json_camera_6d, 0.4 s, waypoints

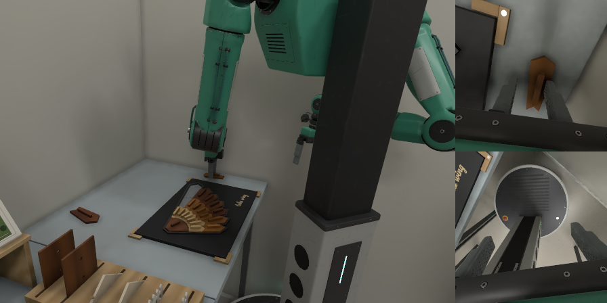R 296 35 1074, -20 95 26, 85 4 52, 110. L -68 95 1290, -6 94 33, 20 -31 93, 39. Base. Camera 561, 7 -94 -34
{"right": {"position": [0.296, 0.035, 1.074], "rotation": [-0.484, -0.324, 0.813, 0.852, 0.037, 0.522], "gripper": 0.110}, "left": {"position": [-0.068, 0.095, 1.290], "rotation": [-0.977, -0.124, 0.173, 0.204, -0.314, 0.927], "gripper": 0.039}, "base": [0.000, 0.000, 0.000]}

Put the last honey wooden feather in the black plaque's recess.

{"right": {"position": [0.296, 0.035, 1.074], "rotation": [-0.484, -0.325, 0.813, 0.852, 0.037, 0.522], "gripper": 0.110}, "left": {"position": [-0.068, 0.096, 1.290], "rotation": [-0.977, -0.124, 0.173, 0.204, -0.316, 0.927], "gripper": 0.000}, "base": [0.000, 0.000, 0.000]}
